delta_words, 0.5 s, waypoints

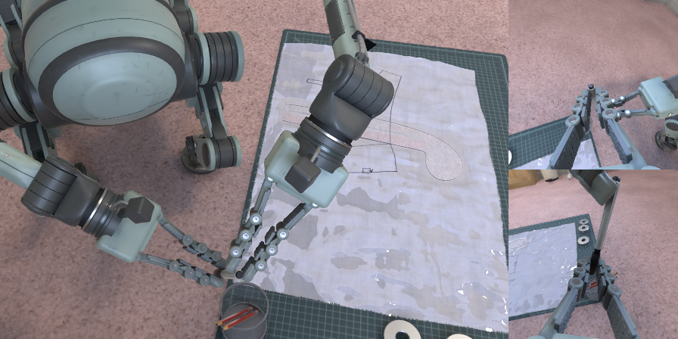R -47 619 301, 82 52 -21, -41 30 -86, 11. L -3 523 268, -50 70 -51, -86 -40 30, 10. Camera 850, 1 79 62, 100 -2 0

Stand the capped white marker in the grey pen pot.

R right 3 up 9 near 4 close 11 L right 0 close 9
